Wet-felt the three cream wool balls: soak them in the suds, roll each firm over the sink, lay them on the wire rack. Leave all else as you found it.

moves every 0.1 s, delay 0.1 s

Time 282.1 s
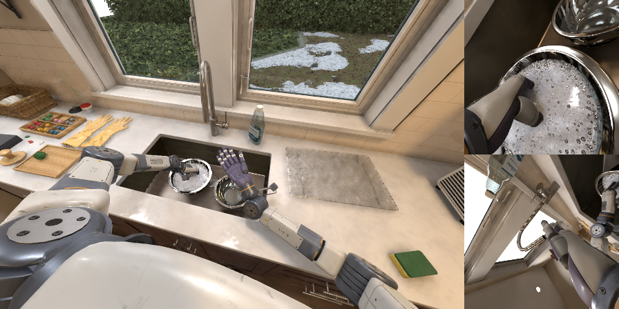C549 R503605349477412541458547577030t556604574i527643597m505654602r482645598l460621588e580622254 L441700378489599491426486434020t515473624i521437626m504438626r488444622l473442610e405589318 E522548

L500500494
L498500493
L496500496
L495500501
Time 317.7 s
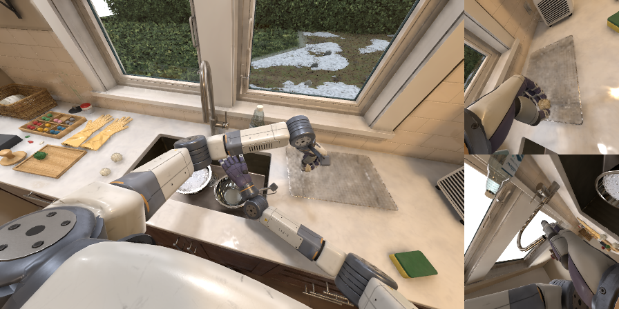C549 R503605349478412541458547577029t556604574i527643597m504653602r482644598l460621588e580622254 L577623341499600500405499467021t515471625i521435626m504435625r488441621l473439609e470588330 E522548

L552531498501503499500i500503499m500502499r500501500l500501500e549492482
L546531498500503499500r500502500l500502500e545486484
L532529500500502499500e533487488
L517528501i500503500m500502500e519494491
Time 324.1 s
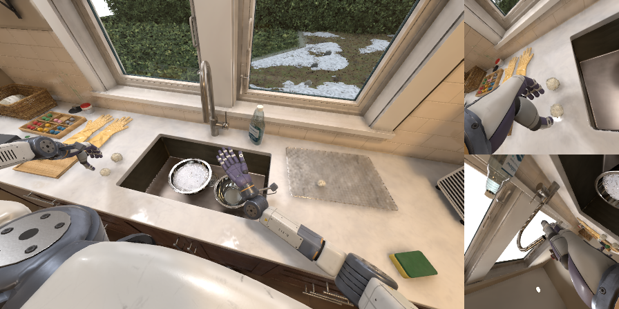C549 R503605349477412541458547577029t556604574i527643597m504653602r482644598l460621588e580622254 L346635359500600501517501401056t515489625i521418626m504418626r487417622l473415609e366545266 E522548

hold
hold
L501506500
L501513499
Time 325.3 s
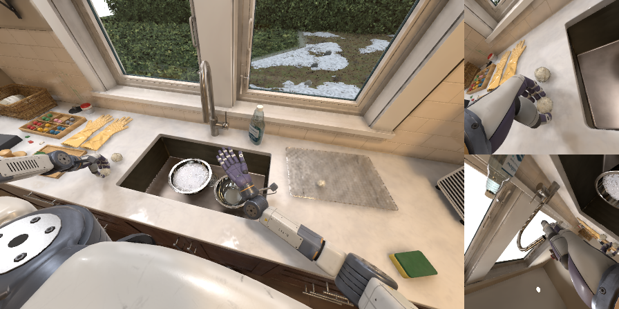C549 R503605349477412541458547577029t556604574i527643597m504653602r482644598l460621588e580622254 L347652358500600500517500401035t515479625i521429626m504429626r487429622l472427609e367552273 E522548

Lt500495500l500504500
Lt501496499i500505499m500502499r500506500l500507500
Lt501490498i499507499m500504499r500507500l500508500
Lt501489497i499507498
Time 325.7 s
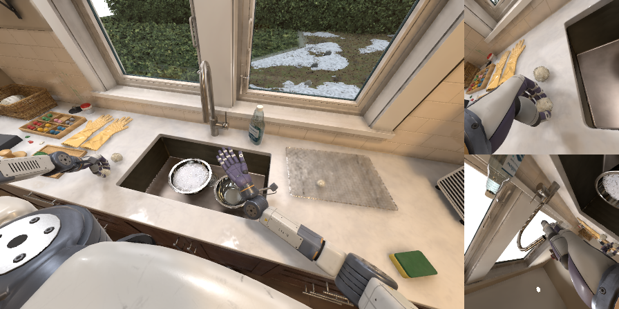C549 R503605349477412541458547577029t556604574i527643597m504653602r482644598l460621588e580622254 L347653358500600500517500401026t515475625i521434626m504433625r487436622l472434609e367552274 E522548

Lt500493498i500505499
Lt500496499r500502500l500502500
Lt500498500i500502500
L500499500t500499500i500501500
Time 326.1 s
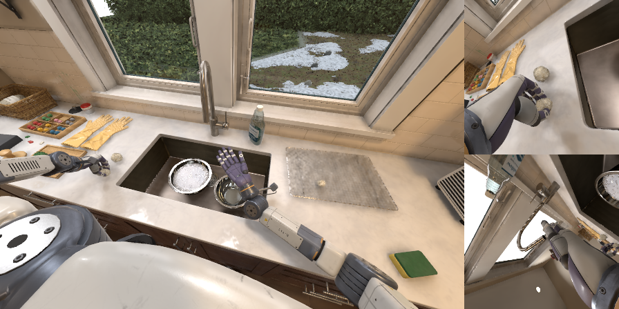C549 R503605349477412541458547577029t556604574i527643597m504653602r482644598l460621588e580622254 L347653358500600500517500401019t515470624i521437625m504435625r487441622l472439609e367552274 E522548

L500492500i500502500
L500482500r500501500l500501500
L503469500499501500500t500498500
L510461502499503500500e497488480
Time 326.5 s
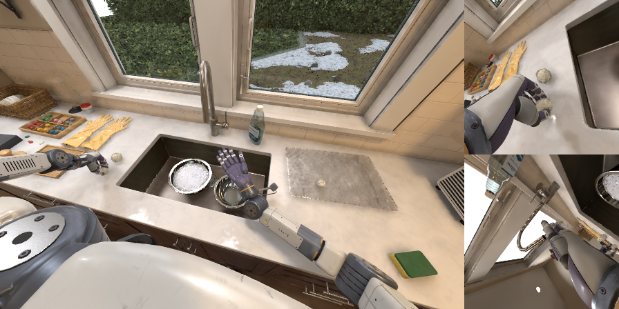C549 R503605349477412541458547577029t556604574i527643597m504653602r482644598l460621588e580622254 L347648358500600500517500401021t515472624i521436626m504435625r487442622l472440609e367550272 E522548

L530470505499509500500t500498500e498492487
L549485509498515500500
L563500512497520500500
L568506514497521501500m500502500
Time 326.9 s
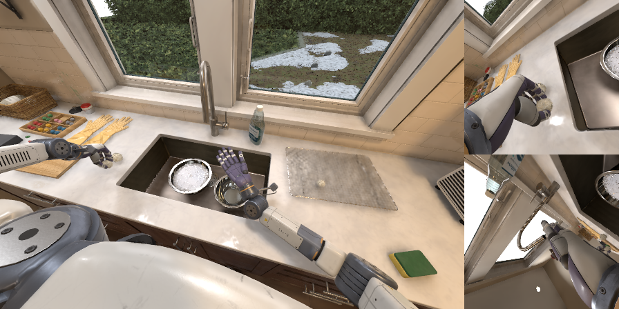C549 R503605350477412541458547577029t556604574i527643597m504653602r482644598l460621588e580622254 L360638361499600498503498400022t515473625i521437626m504435625r487442622l472440609e366546268 E522548

L569508513497521501500
L569507512497521501500r500501500
L569507512497522500500l500501500
L569508512497522500500
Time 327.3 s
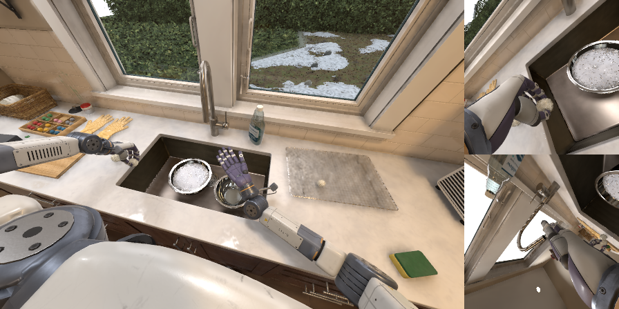C549 R503605349477412541458547577029t556604574i527643597m504653602r482644598l460621588e580622254 L387641365496600495474494404022t515473625i521437626m504436626r487443622l472440609e367548275 E522548

L569508512497522500500
L568508512497521501500
L568509512497521501500
L567512512497521501500
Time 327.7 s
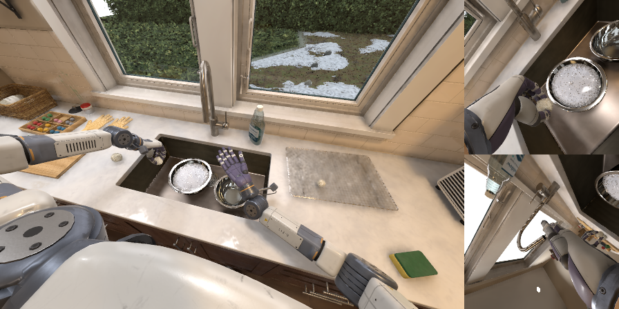C549 R503605349477412541458547577029t556604574i527643597m504653602r482644598l460621588e580622254 L415644370493599492446489416022t515473625i521437626m504436626r487443622l472441609e371553288 E522548

L558523512498518500500
L547536511498514500500e528519540
L531548509499509500500e527522533
L517553508500505500500e526524527
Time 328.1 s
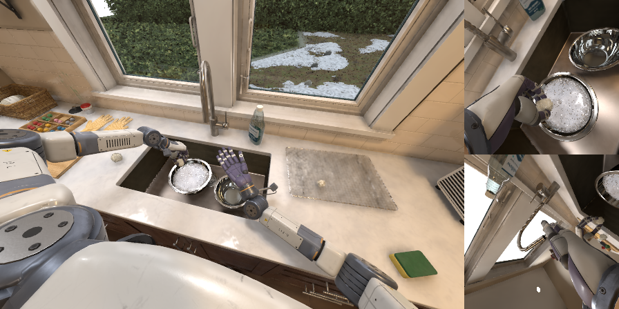C549 R503605349478412541458547577029t556604574i527643597m504653602r482644598l460621588e580622254 L437655375490599490428486432022t515473625i521437626m504436626r487443622l472441609e381562304 E522548

L507558505
L502558505
L500554503
L500548502
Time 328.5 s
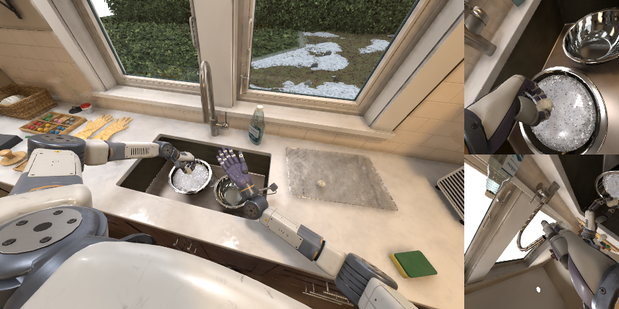C549 R503605349477412541458547577029t556604574i527643597m504653602r482644598l460621588e580622254 L440678377490599490426486434022t515473625i521437626m504436626r487443622l472441609e391573313 E522548

L500544501
L500541500
L500534499
L500526499
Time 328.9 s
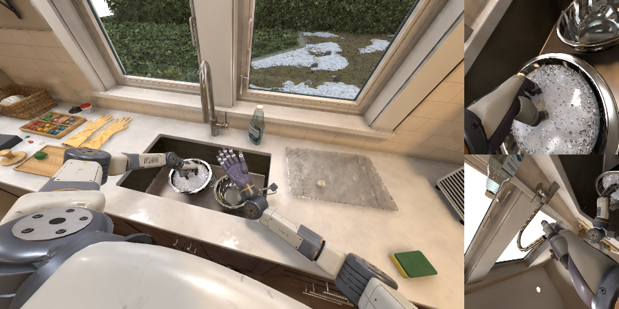C549 R503605349477412541458547577029t556604574i527643597m504653602r482644598l460621588e580622254 L440695377490599490426486434022t515473625i521437626m504436626r487443622l472441609e399586315 E522548

L499514500
hold
hold
hold
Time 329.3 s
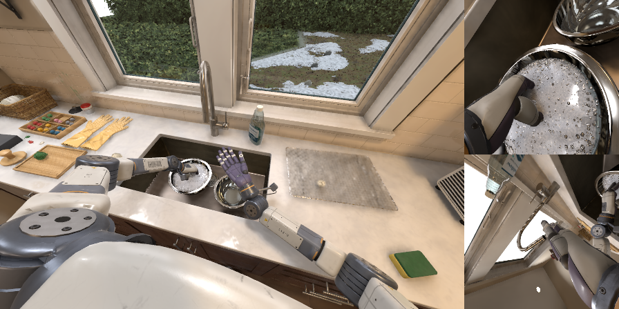C549 R503605349477412541458547577029t556604574i527643597m504653602r482644598l460621588e580622254 L440700377490599491426487434022t515473625i521437626m504436626r487443622l472441609e403592314 E522548

hold
hold
L501500501
hold
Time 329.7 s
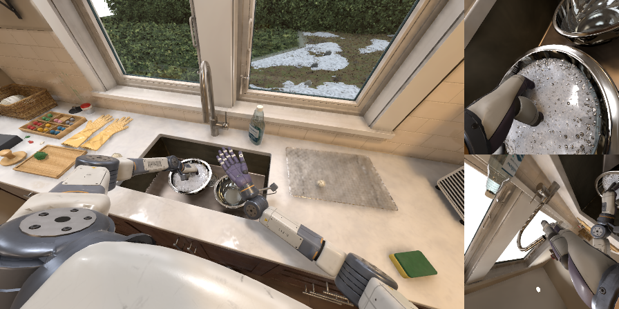C549 R503605349477412541458547577029t556604574i527643597m504653602r482644598l460621588e580622254 L440700377490599491426487434022t515473625i521437626m504436626r487443622l472441609e403592314 E522548

hold
hold
L503501501500501501500
L506501501
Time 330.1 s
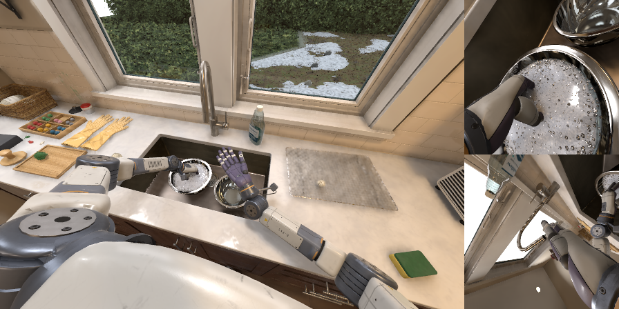C549 R503605349477412541458547577029t556604574i527643597m504653602r482644598l460621588e580622254 L440700377490599491426486434022t515473625i521437626m504436626r487443622l472441609e403592314 E522548

L506501499
L503501496
L500501494e497495501
L497500493
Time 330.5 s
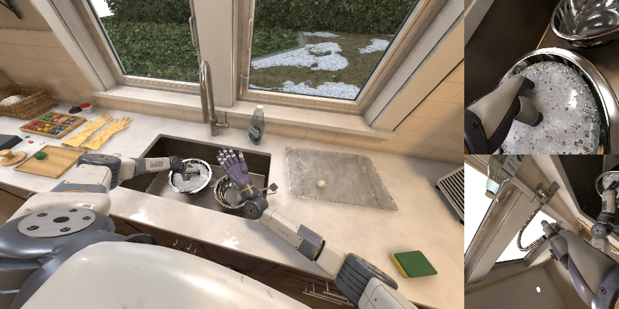C549 R503605349477412541458547577029t556604574i527643597m504653602r482644598l460621588e580622254 L442701377489599491426486434022t515473625i521437626m504436626r487443622l472441609e403592314 E522548

L496500496
L496500501
L495500506
L495501509
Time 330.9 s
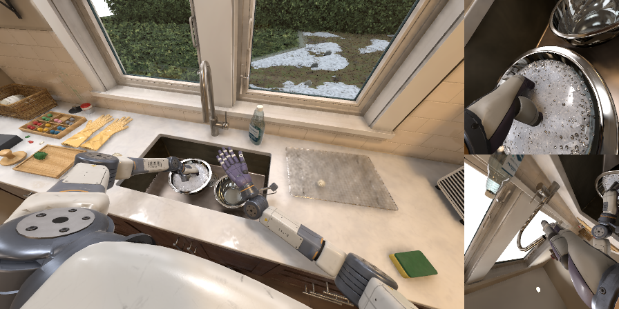C549 R503605349477412541458547577029t556604574i527643597m504653602r482644598l460621588e580622254 L440700376489599491426486434022t515473625i521437626m504436626r487443622l472441609e402591315 E522548

L495501508
L495501504
L495500499
L496500495
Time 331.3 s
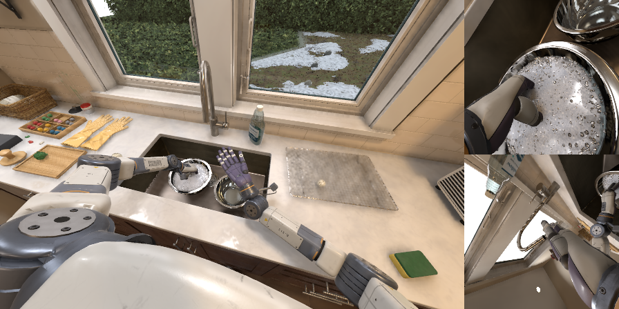C549 R503605349477412541458547577029t556604574i527643597m504653602r482644598l460621588e580622254 L438700378489599491426486434022t515473625i521437626m504436626r487443622l472441609e403593314 E522548

L498500493
L501500494
L505500498
L507500503
